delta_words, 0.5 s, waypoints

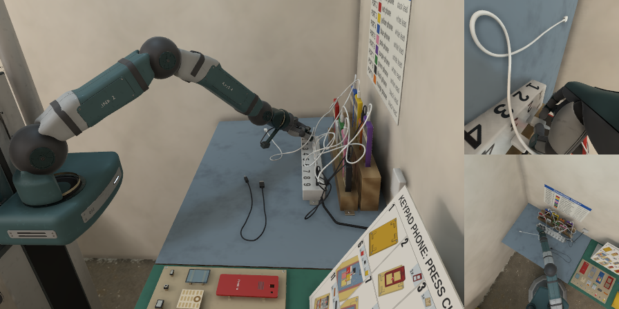R 215 550 1119, 83 53 -16, 10 15 98, 3, tips 17 33 107, 18 58 109, 6 45 63. Base. Camera 606, -5 46 89, 99 11 0

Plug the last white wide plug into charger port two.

R down 10 near 2 tipaway 0 close 3t503519488i504482488m500500500 B500500500
